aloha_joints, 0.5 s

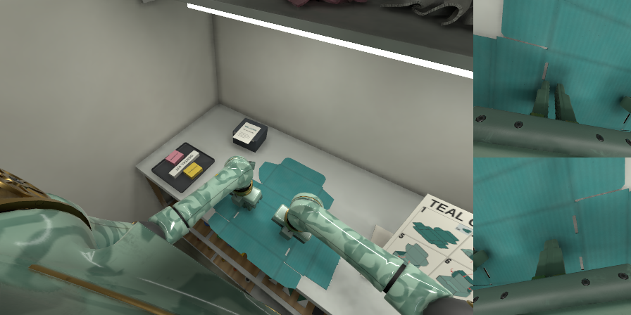R joints 44 4 -83 68 63 -78 98, 392 35 872, 11 12 -99, -13 -98 -14, 0. L joints 12 9 -17 83 50 -101 40, 412 182 868, 8 -14 -99, -11 -99 13, 11. Torso joints 517. Base. Camera 88 40 1550, 56 32 -76, 50 -87 0
[0.215, 0.156, -0.294, 1.441, 0.866, -1.763, 0.705, 0.10, 0.769, 0.073, -1.456, 1.186, 1.106, -1.369, 1.712, 0.00, 0.517, 0.000, 0.000, 0.000]

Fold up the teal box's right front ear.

[0.163, 0.108, -0.364, 1.545, 0.745, -1.881, 0.852, 0.91, 0.746, 0.322, -1.511, 1.614, 1.198, -1.595, 1.948, 0.00, 0.517, 0.000, 0.000, 0.000]
